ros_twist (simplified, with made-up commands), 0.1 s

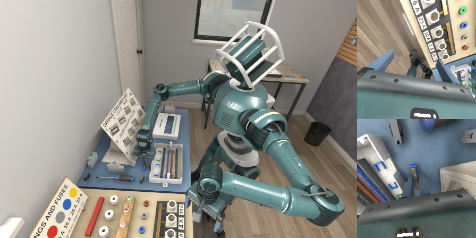R 503 -60 17, 0 0 -100, 89 -46 0, 13. L 388 377 198, 0 1 -100, 51 -86 -1, 110. Base. Camera 618 659 847, -31 -75 -58, -94 34 6

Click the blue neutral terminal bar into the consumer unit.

right_twist: {linear: {x: 0.000, y: 0.000, z: 0.070}, angular: {x: 0.00, y: 0.00, z: 0.00}}
right_gripper: {position: 0.000}
left_twist: {linear: {x: 0.000, y: 0.000, z: 0.000}, angular: {x: 0.00, y: 0.00, z: 0.00}}
left_gripper: {position: 0.110}
cmd_vel: {linear: {x: 0.000, y: 0.000}, angular: {z: 0.00}}
